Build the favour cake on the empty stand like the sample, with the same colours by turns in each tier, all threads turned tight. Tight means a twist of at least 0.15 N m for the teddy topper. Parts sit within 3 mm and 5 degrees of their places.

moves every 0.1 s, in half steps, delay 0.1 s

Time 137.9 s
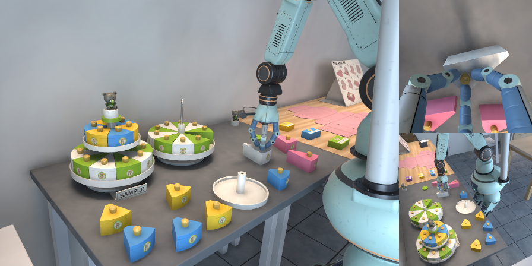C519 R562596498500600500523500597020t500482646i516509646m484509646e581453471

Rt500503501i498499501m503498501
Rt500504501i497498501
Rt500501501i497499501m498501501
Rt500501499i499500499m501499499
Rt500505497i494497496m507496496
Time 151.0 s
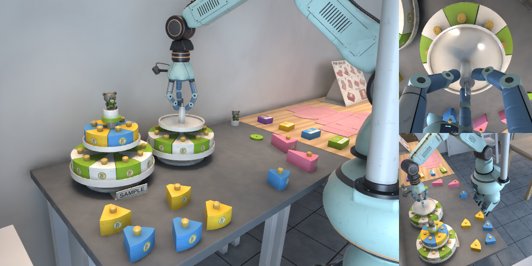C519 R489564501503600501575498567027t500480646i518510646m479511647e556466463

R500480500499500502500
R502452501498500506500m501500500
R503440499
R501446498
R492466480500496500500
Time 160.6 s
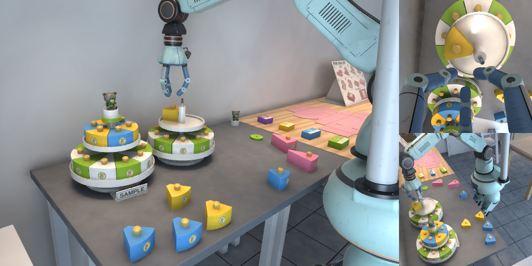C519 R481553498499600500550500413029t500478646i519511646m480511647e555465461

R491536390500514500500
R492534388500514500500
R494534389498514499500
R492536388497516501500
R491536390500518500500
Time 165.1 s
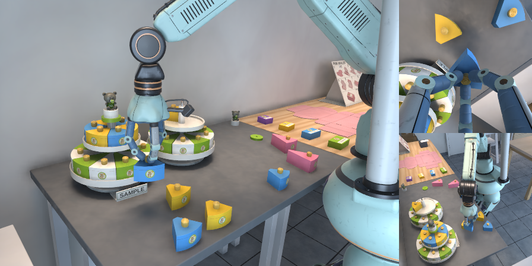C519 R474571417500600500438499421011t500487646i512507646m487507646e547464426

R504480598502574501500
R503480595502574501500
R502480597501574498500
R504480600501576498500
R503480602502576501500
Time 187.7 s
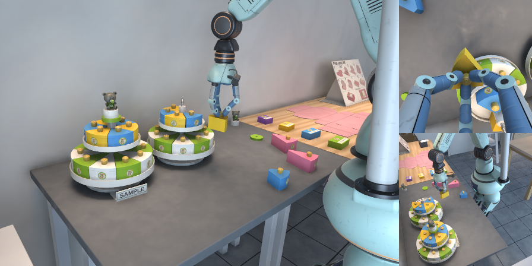C519 R520560480500600500401500517011t500488646i513507646m488507646e581443449

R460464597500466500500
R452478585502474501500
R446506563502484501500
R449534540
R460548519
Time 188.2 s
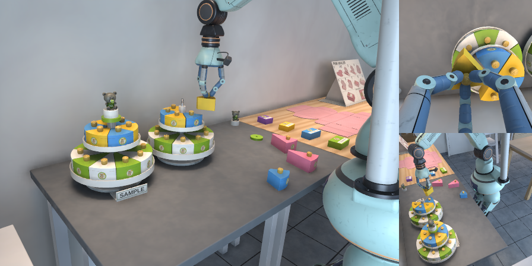C519 R509553503500600499401500490011t500488646i512508646m487506646e573451460

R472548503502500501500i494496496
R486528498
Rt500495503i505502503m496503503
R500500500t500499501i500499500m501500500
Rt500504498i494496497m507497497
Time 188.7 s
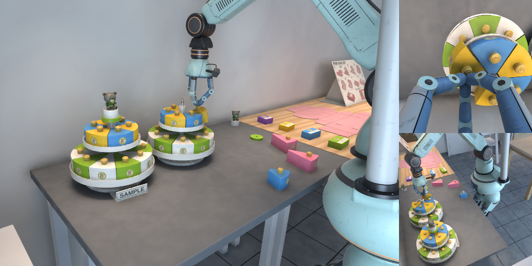C519 R503562506500600500401500489000t500492644i507505643m493503643e566458463

R500500500t500507497i492495496m509495495
R502492494500498500500t500503498i495497497m505497497
R502482486500496500500t500494501i504502501m496503501
R502484486t500487502i512507503m488507503
Rt500486502i513508503m487508503
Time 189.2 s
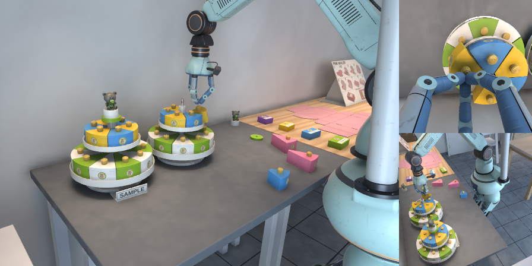C519 R503559504500600500401500487003t500489644i508504643m492504644e567456462

Rt500490502
R498500499
Ri502501501
hold
hold
R500506500
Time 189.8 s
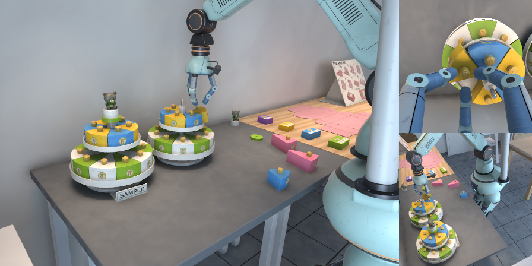C519 R503559503500600500401500487030t500477647i520512647m480511646e567456462

R500514500t500503500i498498500m502499500
R500520500t500503499i497498499m503499499
R500522500t500502500i498499500m501500500
R500518500t500503499i496498499m503499499
Rt500501500i499500500m500500501
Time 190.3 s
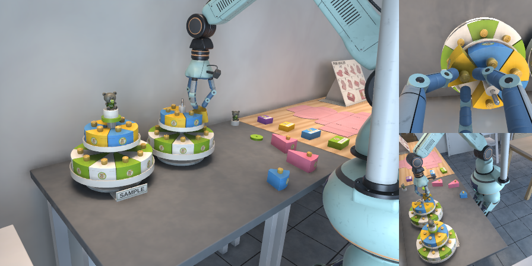C519 R503563503500600500401500487025t500480646i518510646m482511646e566457463

Rt500502499i497498498m503498499
Rt500505498i493496497m507496497
Rt500509496i489493494m512493494
Rt500509496i489494494m511493494
Rt500507497
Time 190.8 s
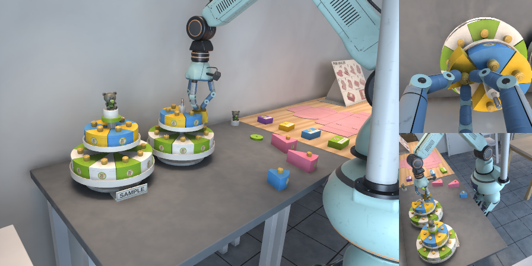C519 R503564503500600500401500487013t500485644i512507644m487508644e566457463

Ri491496496m508495496
Ri492496496
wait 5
R502500501
hold
hold
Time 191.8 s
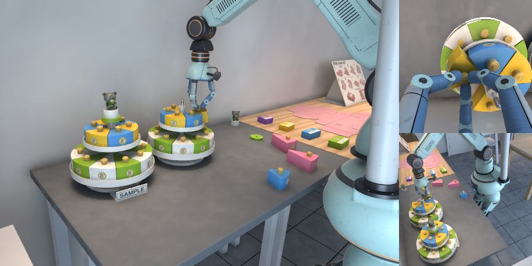C519 R503564503500600500401500487011t500485644i511506644m488507644e566457463

Ri494496497m507495496
Rt500503499i497498499m503498499
Rt500499500i501500500m499500500
Rt500497500i502501500m498501500
Rt500497500i503502500m497502500
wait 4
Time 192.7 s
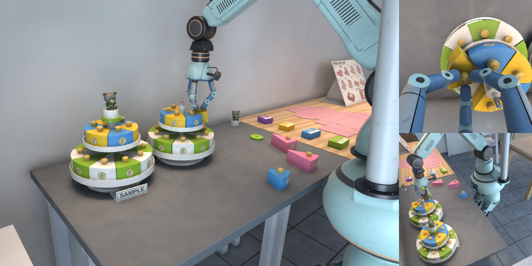C519 R503564503500600500401500487018t500482645i514508644m485509644e566457463

hold
R498492499500498500500
R498484499
R500480500t500498501i502501501m498501501
R500482500t500497501i504502501m497502501
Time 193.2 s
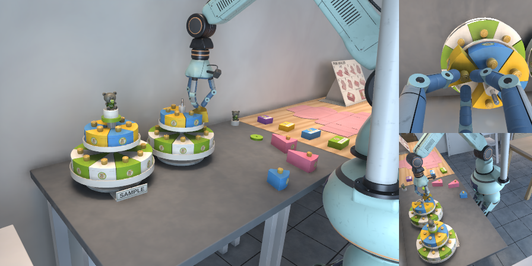C519 R503561503500600500401500487019t500482645i514508644m485509645e567457462

R499490502t500496501i505503502
Rt500497501m497501501
R500500500m498501501
hold
R500500500501500498500
R500508500502500494500
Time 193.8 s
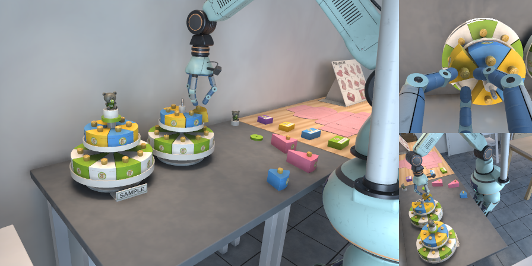C519 R503560503500600500401500487028t500478646i519511646m481511646e567456462

R497516501503500490500t500504500i497498500m503498500
R497520501501500492500t500503499i497498499m503498499
R500520500t500503500i497498500m503498500
R502512501t500503499i497498499m504498499
R502504501t500501501i499500501m501500501
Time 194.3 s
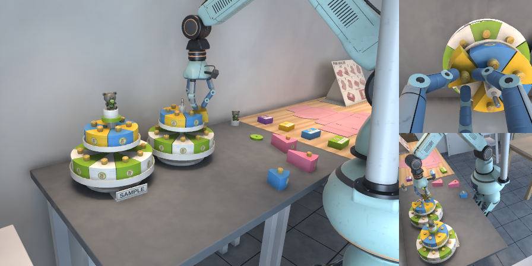C519 R503564504506600501401506487022t500481646i517510646m483510646e564459463

Rt500503499i496498498m504498498
Rt500506498i492496497m507496497
Rt500509496i488493494m512493494
Rt500508497
Rt500508497m510494495
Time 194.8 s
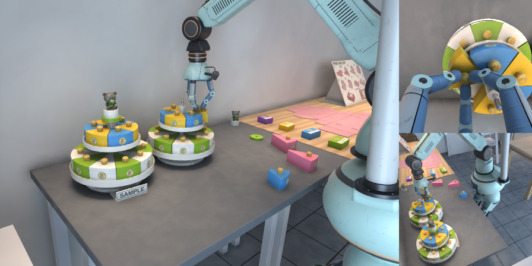C519 R503564504505600501401506487012t500485645i512507644m488507644e564459463

hold
hold
R500494500
R500490500i491494495
R500488500501500503500
R500488500501500504500
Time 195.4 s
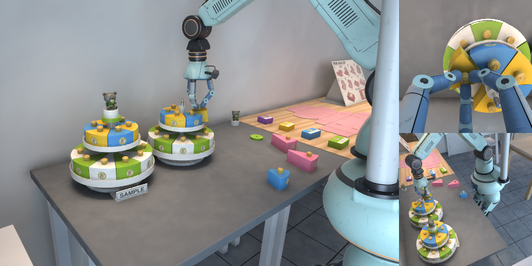C519 R503563504505600501401505487012t500486645i512507644m489507645e564459463

R501488498498500506500
R502490501
R502492501499500504500
R500492500499500504500
hold
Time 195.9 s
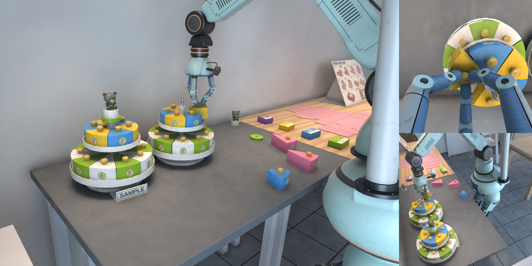C519 R503560504501600500401501487011t500485645i512506644m489507645e567456462

hold
hold
R500488500500504500500
R500480500500508500500
R497486501500510500500t500508496i490496495m508494495
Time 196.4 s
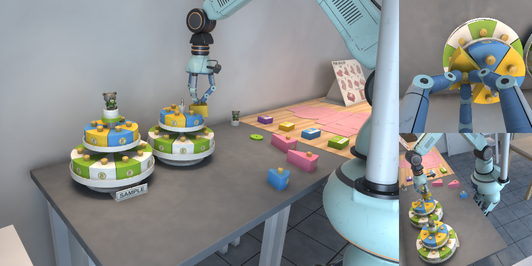C519 R503558504500600500401500489011t500485645i512506644m489507645e568456462

R494500504500512500500
R491516508500512500500
R491526510500508500500
R494520504500504500500
R499506502
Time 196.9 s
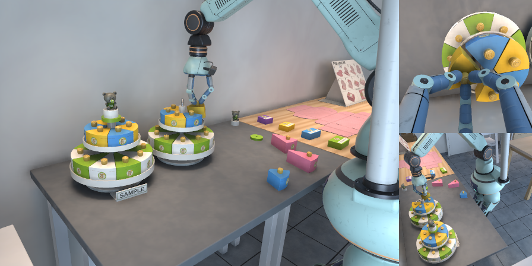C519 R501560505501600500400501498011t500486645i512507644m488507645e566457463

hold
hold
R501504498499500508500
R501506496498498514500
R501504496497496516500
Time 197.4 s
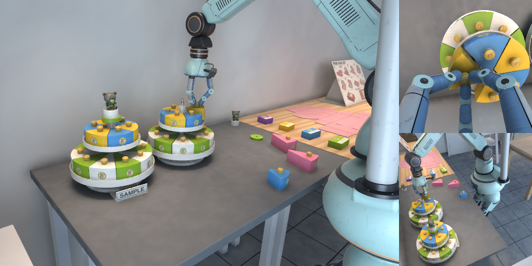C519 R501561505496600499400496498011t500486645i512507644m488507645e566457463

R501506498498496514500
R501506498498498512500
R501506498499500508500
R500512500501500504500
R500518500t500506497i493496496m507496496
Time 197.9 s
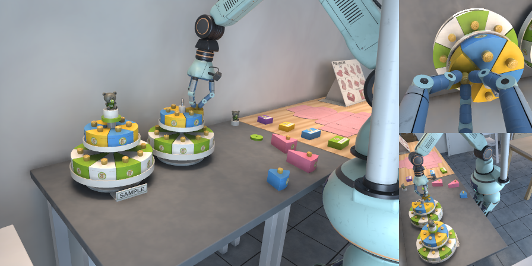C519 R501563504486599498401486496011t500486645i512507644m488507645e570455463

R500514500t500502499i498499499m502499499
R500508500t500499500i501501500m499500500
Rt500497500i502501500m498501500
Rt500498500
hold
hold
